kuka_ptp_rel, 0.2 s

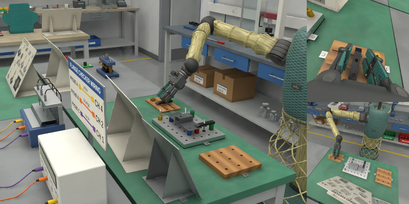R joints 132 72 35 123 43 47 76, 743 -424 54, 73 -4 -68, -7 -100 -2, 39. Torso joints 570. Camera 1745 1141 753, -48 -80 -37, -86 51 1

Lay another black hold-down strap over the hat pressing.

PTP_REL {A1 -0.97, A2 -0.37, A3 -0.02, A4 -0.30, A5 -1.09, A6 -0.45, A7 1.00}
